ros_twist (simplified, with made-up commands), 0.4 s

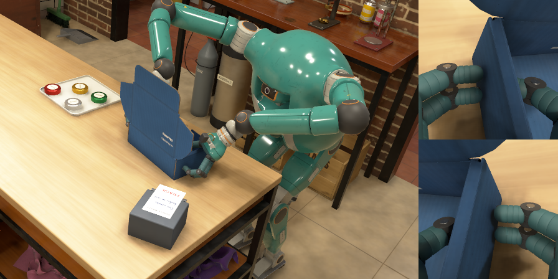R 650 -120 828, 64 35 -69, 26 -94 -23, 13, tips 0 -17 129, 12 13 129, -12 13 129. L 638 108 830, 66 -31 -68, -20 -95 25, 15, tips 0 20 131, 12 -13 129, -12 -13 129. Base. Camera 1459 979 1716, -61 -58 -54, -75 64 15

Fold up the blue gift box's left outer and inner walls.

right_twist: {linear: {x: 0.005, y: -0.003, z: -0.036}, angular: {x: -0.12, y: 0.00, z: -0.12}}
right_gripper: {position: 0.009}
right_thumb: {thumb_x: 0.000, thumb_y: 0.004, thumb_z: -0.002}
right_index: {index_x: 0.000, index_y: 0.000, index_z: 0.000}
right_middle: {middle_x: 0.000, middle_y: 0.000, middle_z: 0.000}
left_twist: {linear: {x: 0.005, y: 0.000, z: -0.037}, angular: {x: 0.13, y: 0.01, z: 0.13}}
left_gripper: {position: 0.012}
left_thumb: {thumb_x: 0.000, thumb_y: -0.002, thumb_z: 0.000}
left_index: {index_x: 0.000, index_y: 0.000, index_z: 0.000}
left_middle: {middle_x: 0.000, middle_y: 0.000, middle_z: 0.000}
cmd_vel: {linear: {x: 0.000, y: 0.000}, angular: {z: 0.000}}
